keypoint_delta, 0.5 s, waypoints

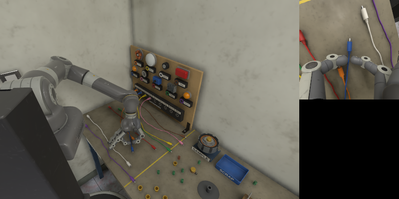R -108 775 640, -1 95 -31, -96 -10 -28, 5, tips 0 -15 158, 30 125 157, 0 13 160, -30 125 157. Base. Camera 798, 0 58 82, 100 0 0

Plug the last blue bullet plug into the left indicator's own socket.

R504515486497506516489505514t500500501i500500500m500500500r500500500 B500500499
